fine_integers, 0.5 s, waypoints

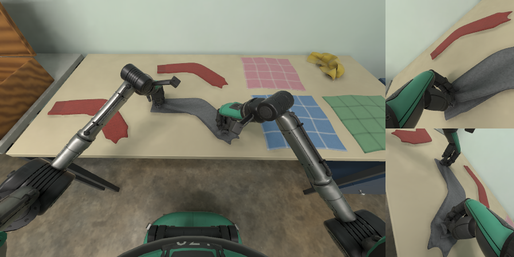R 460 -116 801, -1 0 -100, 80 60 -1, 0, tips 15 49 120, 23 58 126, 4 55 125, -12 50 122, -27 52 109. L 590 139 801, -1 0 -100, -100 -2 1, 0, tips 18 -49 121, 23 -59 126, 5 -54 125, -12 -51 122, -28 -53 109. Base. Head 0 45. Camera 155 0 1237, 57 0 -82, 0 -100 0
45988,-11583,80076,-14097,-27991,36,0,1538,4932,12050,2251,5752,12605,380,5489,12465,-1234,5011,12184,-2743,5159,10929,59024,13923,80052,22371,-21989,-38,0,1805,-4890,12062,2291,-5935,12602,491,-5396,12452,-1226,-5080,12174,-2795,-5288,10931,0,0,0,13,7862

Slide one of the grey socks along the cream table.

45699,-11843,80017,-14093,-27987,35,4824,1532,1319,12432,2095,7966,12495,380,7924,12523,-1241,7905,12194,-2779,7875,10962,59035,13918,79906,22367,-21986,-53,4770,1519,-1201,12401,2117,-7988,12483,413,-7687,12506,-1215,-7641,12189,-2798,-8009,10959,-14,-21,-1,18,7861
